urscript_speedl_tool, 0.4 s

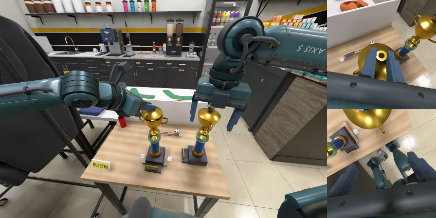R 140 218 245, 0 100 0, 92 0 -40, 94. L -48 219 328, 59 58 57, 69 1 -72, 19. Base. Camera 560, 0 57 82, 100 0 0

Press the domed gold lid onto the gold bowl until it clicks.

speedl(in_tool([0.000, 0.000, 0.000, 0.00, 0.00, 0.00]), a=5) # right
rq_move(38) # right
speedl(in_tool([-0.028, 0.002, 0.026, 0.00, 0.00, 0.00]), a=5) # left
rq_move(233) # left
set_base([0.000, 0.000, 0.000])
